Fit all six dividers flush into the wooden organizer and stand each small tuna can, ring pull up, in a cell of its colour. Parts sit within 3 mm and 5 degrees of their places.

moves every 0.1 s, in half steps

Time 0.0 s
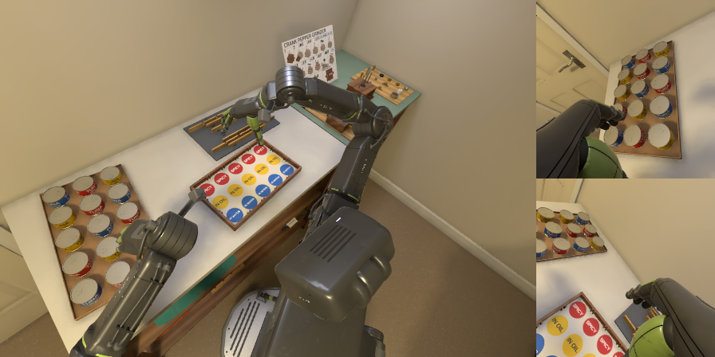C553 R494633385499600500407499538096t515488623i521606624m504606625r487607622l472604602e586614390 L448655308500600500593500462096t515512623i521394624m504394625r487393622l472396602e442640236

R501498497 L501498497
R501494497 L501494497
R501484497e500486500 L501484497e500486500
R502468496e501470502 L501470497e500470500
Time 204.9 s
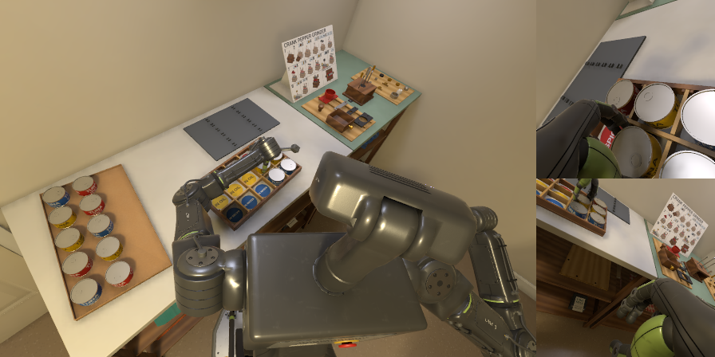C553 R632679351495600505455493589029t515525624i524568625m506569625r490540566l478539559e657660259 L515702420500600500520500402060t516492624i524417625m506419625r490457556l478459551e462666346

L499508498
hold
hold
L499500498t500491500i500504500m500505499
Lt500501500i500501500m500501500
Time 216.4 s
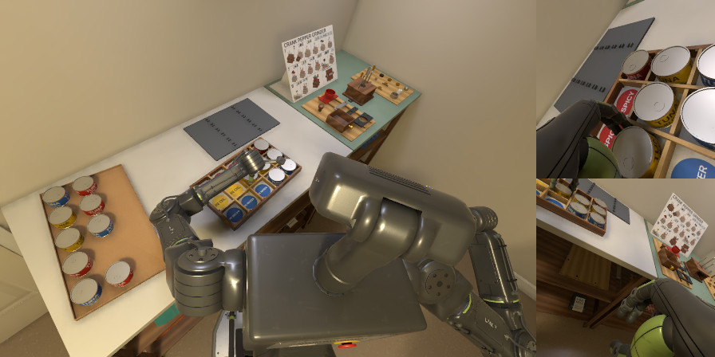C553 R632679351495600505455493589029t515525624i524568625m506569625r490540566l478539559e657660259 L503702405501600500520500402070t515497624i524412626m506413625r490459556l478459552e448672335

L499500498t500506500i500493500m500492500r500501507l500501505
Lt500501500
L498490497l500500502
L496470498r500500502l500500502
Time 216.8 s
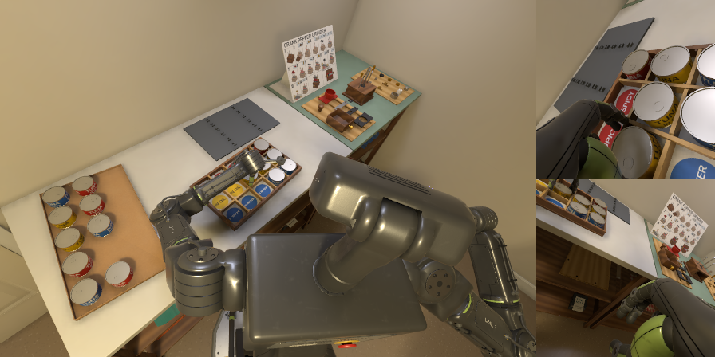C553 R632679351495600505455493589029t515525624i524568625m506569625r490540566l478539559e657660259 L503702405501600500520500402083t515503624i524405626m506405625r490460563l478460556e448672335

L483456491t500499500r500500502
L459456477r500500502
L427468461500502500500r500500502l501500502
L400484447500504500500e409480435
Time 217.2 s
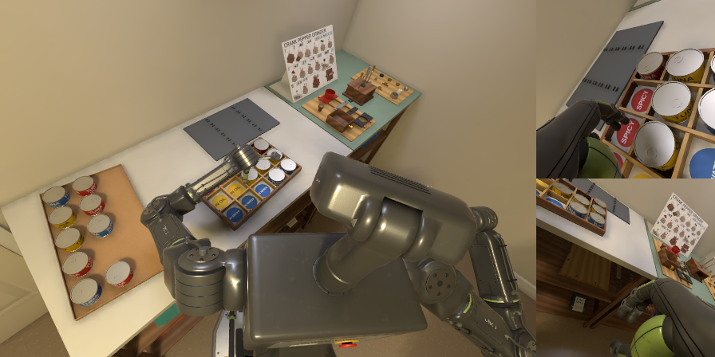C553 R632679351495600505455493589029t515525624i524568625m506569625r490540566l478539559e657660259 L494694401500600500519500402082t515502624i524405626m506405625r490460565l478461558e440669332

L384496440500504500500
L380498436498504501500
L382498436498504501500
L386498439500504500500
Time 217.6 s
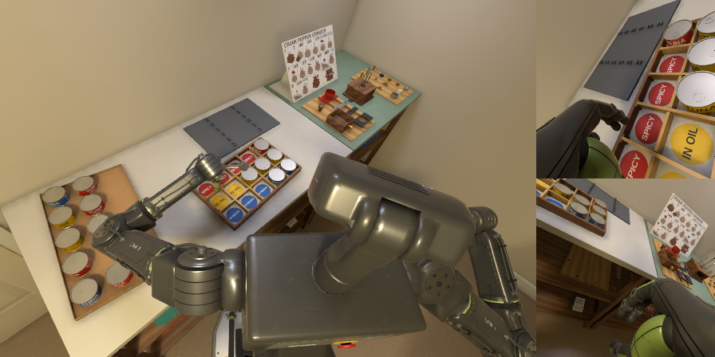C553 R632679351495600505455493589029t515525624i524568625m506569625r490540566l478539559e657660259 L470693388500600500516500401082t515502624i524405626m506405625r490460566l479461559e419662311

L383500438500504500500
L383498438
L382498439500504500500
L383498438
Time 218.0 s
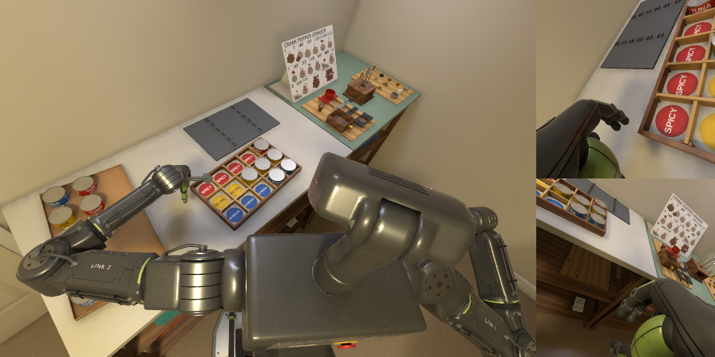C553 R632679351495600505455493589029t515525624i524568625m506569625r490540566l478539559e657660259 L445693375500600501514501401082t515502624i524405626m506405625r490460566l479461559e405640287

L383498438497504499500
L386498439497504499500e509350444
L390498441500504500500e521382460
L394498444500504500500e524402474
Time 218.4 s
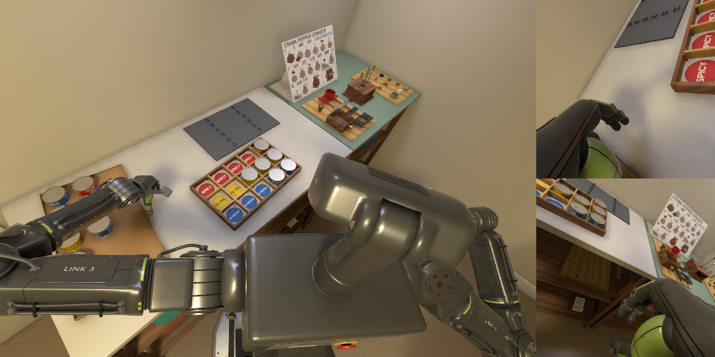C553 R632679351495600505455493589029t515525624i524568625m506569625r490540566l478539559e657660259 L420693362500600500511500401082t515502624i524405626m506405625r490460566l479461559e406608274

L403500448499504498500e524420493
L415498457e515458487
L426498464500502500500e504500467
L432498466e499528454
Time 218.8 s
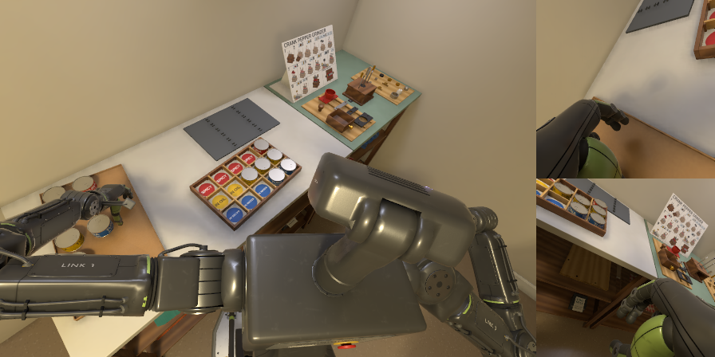C553 R632679351495600505455493589029t515525624i524568625m506569625r490540566l478539559e657659259 L401693352500600500510500400082t515502624i524405626m506405625r490460566l479461559e409599269

L430502462500504500500
L427508461500504500500
L437512467500504500500
L454516476
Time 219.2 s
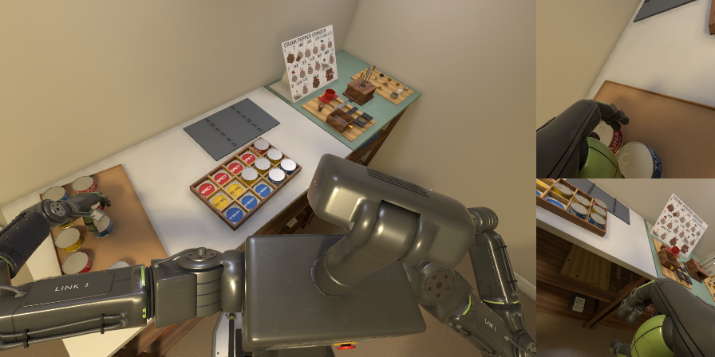C553 R632679351495600505455493589029t515525624i524568625m506569625r490540566l478539559e657660259 L386695344500600501508501400082t515502624i524405626m506405625r490460566l479461559e408607261

L477510488498502501500
hold
L501498502
hold
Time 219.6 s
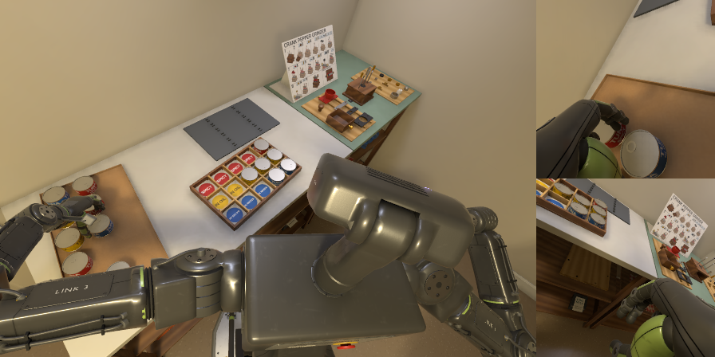C553 R632679351495600505455493589029t515525624i524568625m506569625r490540566l478539559e657660259 L382696342500600500507500400082t515502624i524405626m506405625r490460566l479461559e408609260

hold
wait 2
L503500505
hold
L502498503
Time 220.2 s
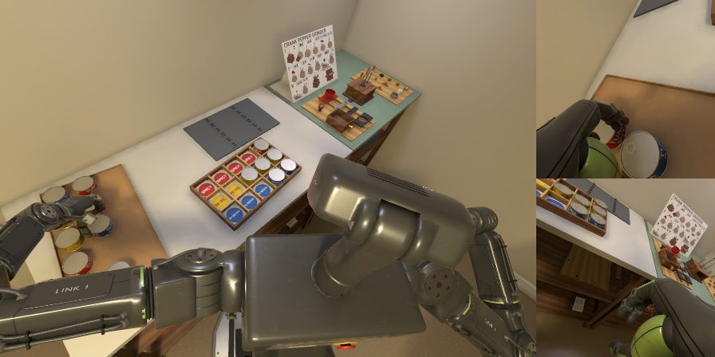C553 R632679351495600505455493589029t515525624i524568625m506569625r490540566l478539559e657660259 L383696343500600500507500400082t515502624i524405626m506405625r490460566l479461559e408609260

hold
L500498500
L500504500t500495500i500504500m500505500
L498520501
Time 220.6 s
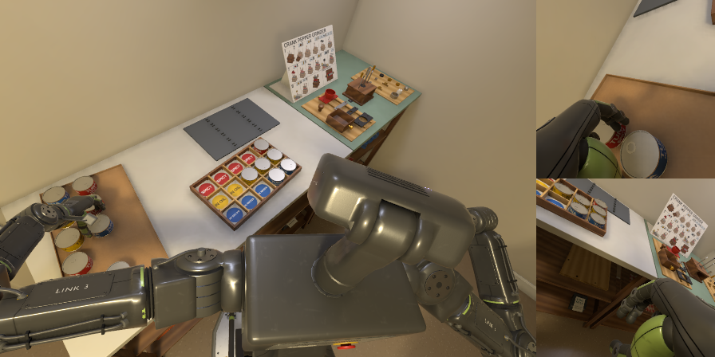C553 R632679351495600505455493589029t515525624i524568625m506569625r490540566l478539559e657660259 L383697343500600500507500400077t515499625i524407626m506407625r490460566l479461559e408609260

L499532503i500504500m500505500
L499530503t500496500i500504500m500505500
L500520504t500496500i500504500m500505500
Lt500496500i500504500m500505500
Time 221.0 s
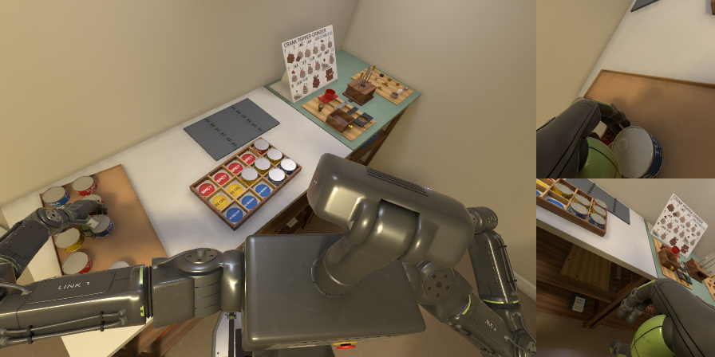C553 R632679351495600505455493589029t515525624i524568625m506569625r490540566l478539559e657660259 L382703343500600500507500400067t515494624i524412626m506414625r490460566l479461559e407613263

Lt500496500i500504500m500505500
L502498499t500496500i500504500m500505500
Lt500501500i500504500m501505500
Li500500499m501500500
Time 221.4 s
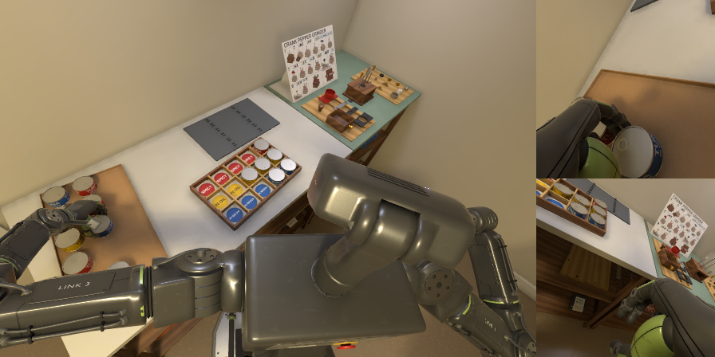C553 R632679351495600505455493589029t515525624i524568625m506569625r490540566l478539559e657660259 L382703343500600500507500400063t515494624i524416626m506418626r490460566l479461559e407613263

Lt500494500i500501500m500502500r500500499
Lt501485499i500503500m500504499r500500497l500500498
Lt501479498i499508500m499508498
Lt501482499r500500497l501500497
Lt501482498i499511499m500511498r500500497
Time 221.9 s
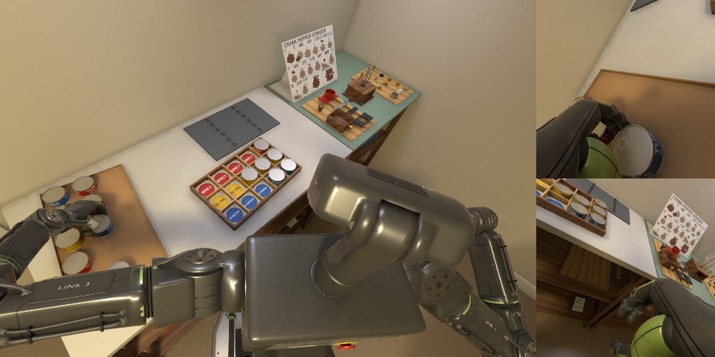C553 R632679351495600505455493589029t515525624i524568625m506569625r490540566l478539559e657660259 L382703343500600500507500400059t515490624i524415625m506417625r490460563l479461557e407613262

L501494502r500500497l501499498
L504482502t500482498r500500497l500500498
L512464505r500500497l500500498
L530446513
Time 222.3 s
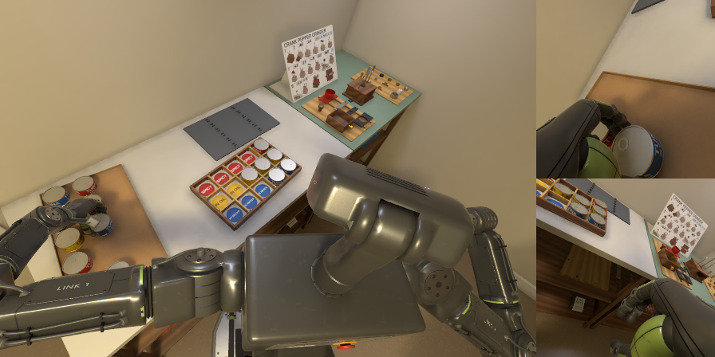C553 R632679351495600505455493589029t515525624i524568625m506569625r490540566l478539559e657660259 L383700343500600500507500400059t515491624i524416625m506418625r490460560l479460555e407611262

L551438521r500499497l500499498
L578440531
L594450536e515430526
L594472536t501481498r499499499l500499498e514430548
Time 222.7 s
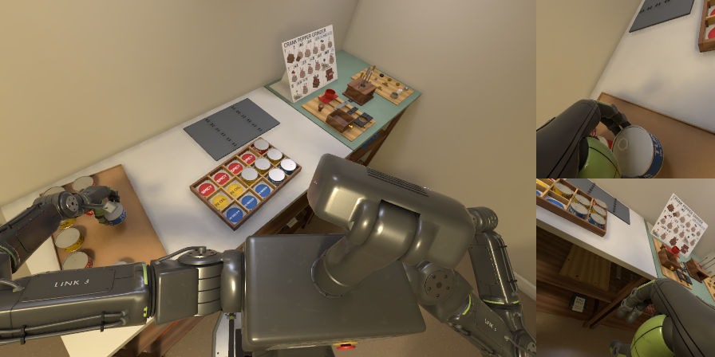C553 R632679351495600505455493589029t515525624i524568625m506569625r490540566l478539559e657660259 L398688349500600500507500400059t515491624i524416625m506418625r490460557l479459553e410599263

L587492535500498500500e507454549
L587500535e497494532
L595500537r500498499e483540510
L605500541
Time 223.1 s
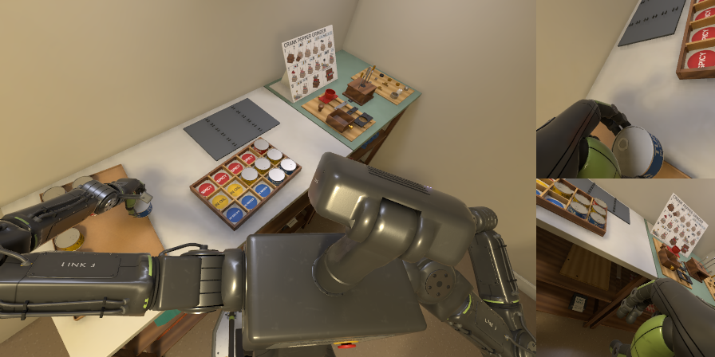C553 R632679351495600505455493589029t515525624i524568625m506569625r490540566l478539559e657659259 L418687356500600499507499400059t515491624i524416625m506418625r490459556l478458551e410596270

L611498544
L617498546502500499500
L618498548
L619498547
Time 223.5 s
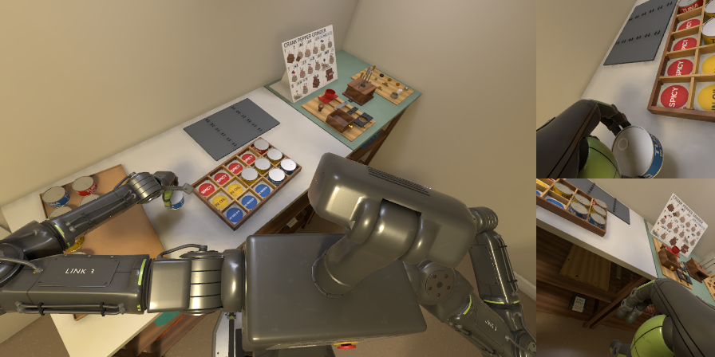C553 R632679351495600505455493589029t515525624i524568625m506569625r490540566l478539559e657659259 L443687365500600500506500400059t515491624i524416625m506418625r490457556l478458551e404621278

L621498546500498500500e520682599
L621498546
L623498545
L623500545
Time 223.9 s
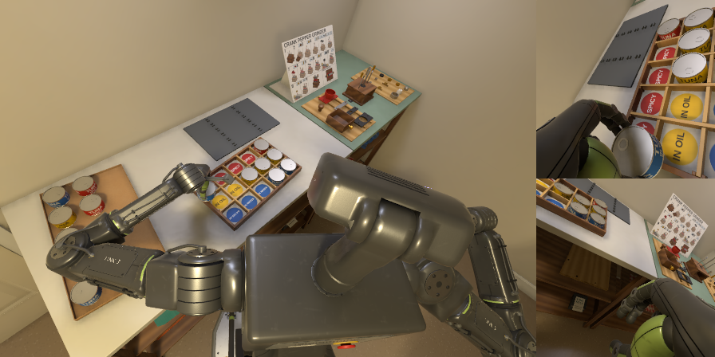C553 R632679351495600505455493589029t515525624i524568625m506569625r490540566l478539559e657660259 L468687375501600500507500400059t515491624i524416625m506418625r490457556l478458551e412656302

L623500545
L622500543
L621500541
L618500540
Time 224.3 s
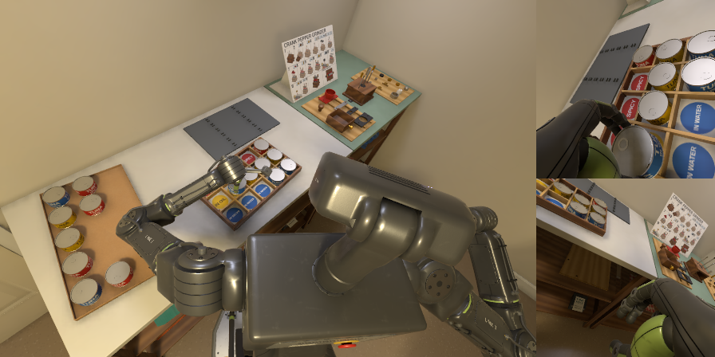C553 R632679351495600505455493589029t515525624i524568625m506569625r490540566l478539559e657659259 L495687385500600500507500400059t515491624i524416625m506418625r490457556l478458551e434669326

L604504537
L588510532e576506551
L564512523
L543510514
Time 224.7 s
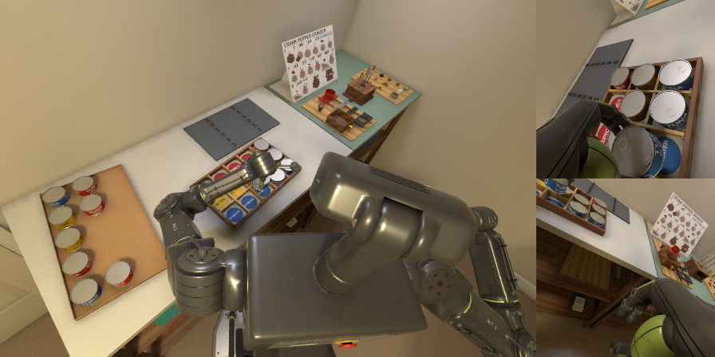C553 R632679351495600505455493589029t515525624i524568625m506569625r490540566l478539559e657659259 L514690392500600499507499400059t515491624i524416625m506418625r490457556l478458551e451671338

L521504504
hold
L498498497502500499500
hold
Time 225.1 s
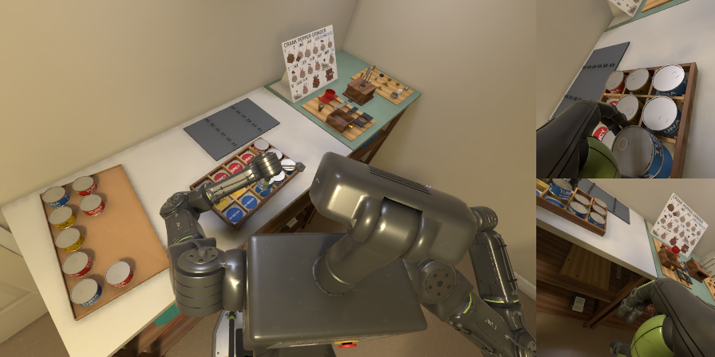C553 R632679351495600505455493589029t515525624i524568625m506569625r490540566l478539559e657659259 L517690393500600500507500400059t515491624i524416625m506418625r490457556l478458551e454671339

L499502498
L495520496
L494540494
L494544494
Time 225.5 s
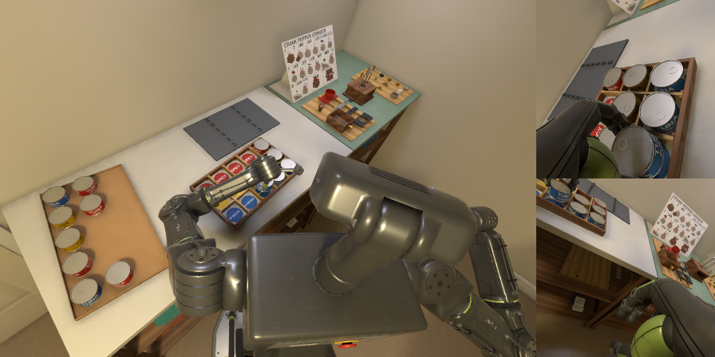C553 R632679351495600505455493589029t515525624i524568625m506569625r490540566l478539559e657660259 L517695393500600500507500400059t515491624i524416625m506418625r490457556l478458551e453673337

L498538497
L499528498
L499520498
hold
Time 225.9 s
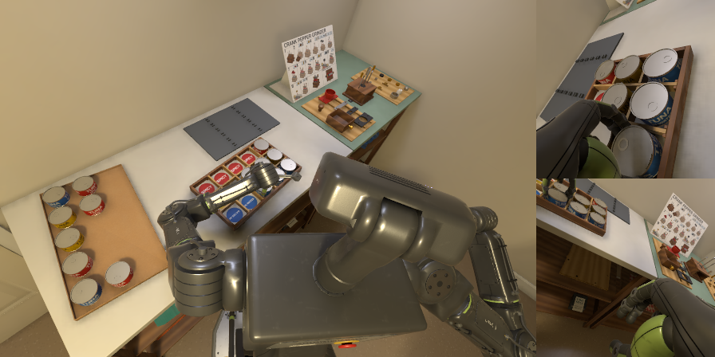C553 R632679351495600505455493589029t515525624i524568625m506569625r490540566l478539559e657660259 L517702392500600500507500400059t515491624i524416625m506418625r490457556l478458551e452676334

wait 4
L497500499t501490500i500505500m500505500
Lt499500500i500501500m500501500
Lt500502500i500498500m500498500
Lt500504500i500496500m500496500
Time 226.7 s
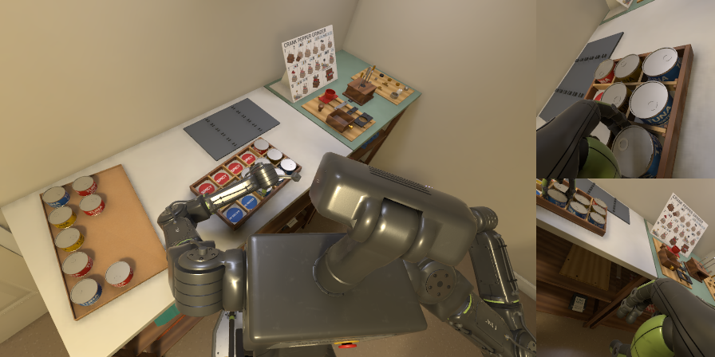C553 R632679351495600505455493589029t515525624i524568625m506569625r490540566l478539559e657660259 L517702393500600500507500400063t515493624i524415625m506417625r490457556l478458551e452676334

Lt500509500i500489500m500488500r500501502l500501501
Lt500511500m500488500r500503503l501503503
Lt500506500m500489500r500502506l501502505
Lr500501504
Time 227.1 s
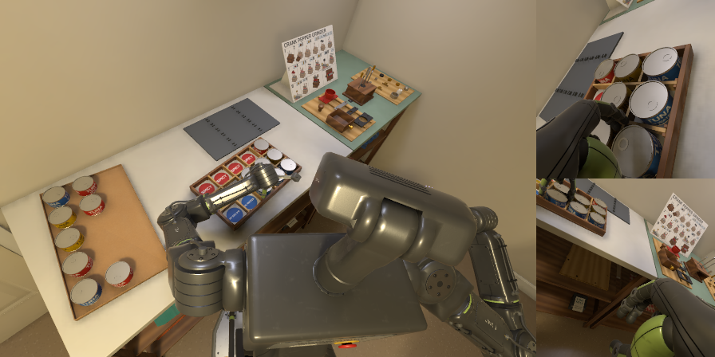C553 R632679351495600505455493589029t515525624i524568625m506569625r490540566l478539559e657660259 L517702393500600500507500400084t515503624i524405625m506404626r490460560l479461555e452676334

L499488498m500499500r500500503
L499470498m500501500r500500502l500499503
L486456487500504500500r500500502l500500504
L461456469500514500500m500501500r500500502e453478490
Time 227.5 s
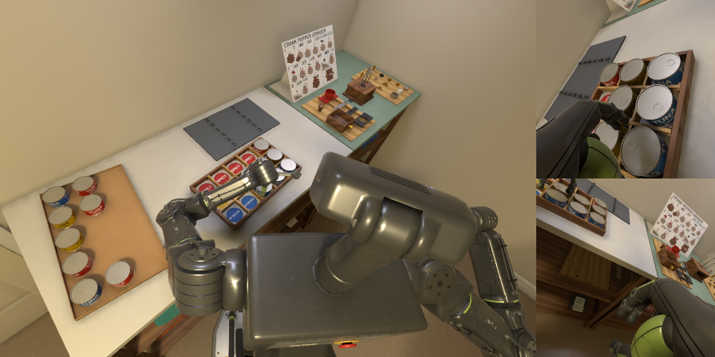C553 R632679351495600505455493589029t515525624i524568625m506569625r490540566l478539559e657660259 L515696391500600500505500400083t515502624i524404625m506404626r490460563l479461559e451675335

L433468448500522500500i499500500r500500502e415476461
L409484430500530500500r500500502
L396496417499536498500r500500502
L393500414499538498500
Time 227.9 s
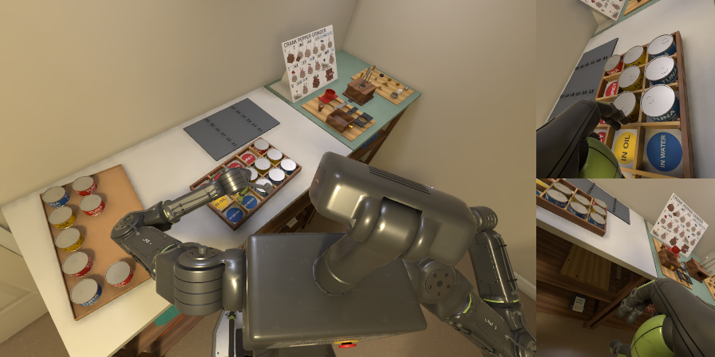C553 R632679351495600505455493589029t515525624i524568625m506569625r490540566l478539559e657659259 L496693376500600501481501402083t515502624i523404625m506404626r490460566l479461560e429669320

L396500417498536501500
L400498419498536501500
L404498422497534499500
L408500424499534498500
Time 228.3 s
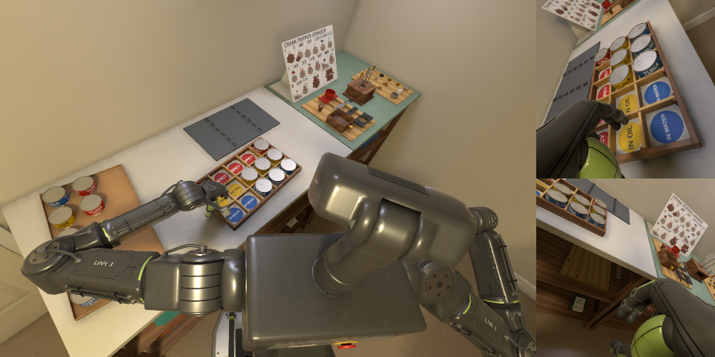C553 R632679351495600505455493589029t515525624i524568625m506569625r490540566l478539559e657660259 L474693358500600500457500410083t515502624i523404625m506404626r490460566l479461560e407645291

L413500430499532498500
L428498443499526498500
L438498453499520498500
L444500459497518499500
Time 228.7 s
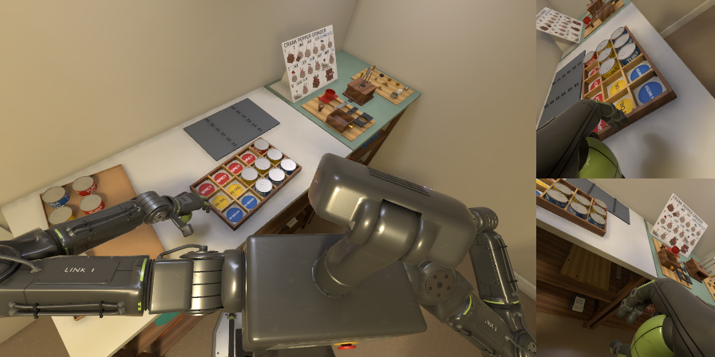C553 R632679351495600505455493589029t515525624i524568625m506569625r490540566l478539559e657660259 L460693346500600500441500419083t515502624i523404625m506404626r490460566l479461560e405613274

L445500460498518501500
L446500459500520500500e516460460
L446500459500520500500e512490445
L448498458499520498500
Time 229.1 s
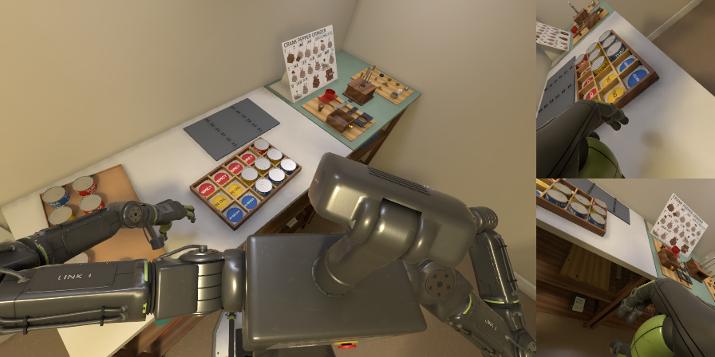C553 R632679351495600505455493589029t515525624i524568625m506569625r490540566l478539559e657659259 L448693337500600500431500428083t515502624i523404625m506404626r490460566l479461560e408602266

L439500450497522499500
L420498438497530499500
L406498425499536498500e519512436
L400498419502538499500
